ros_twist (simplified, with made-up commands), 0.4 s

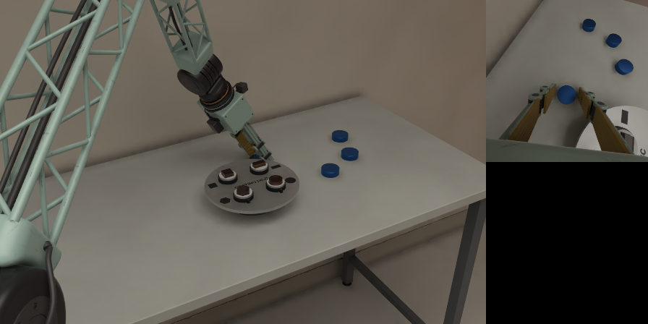R 1018 -146 34, 36 -34 -87, -69 -72 0, 62. Base. Camera -280 -337 787, 85 15 -51, 15 -99 -4

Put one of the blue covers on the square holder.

twist: {linear: {x: 0.000, y: 0.000, z: 0.000}, angular: {x: 0.00, y: 0.00, z: 0.00}}
gripper: {position: 0.044}
cmd_vel: {linear: {x: 0.000, y: 0.000}, angular: {z: 0.000}}
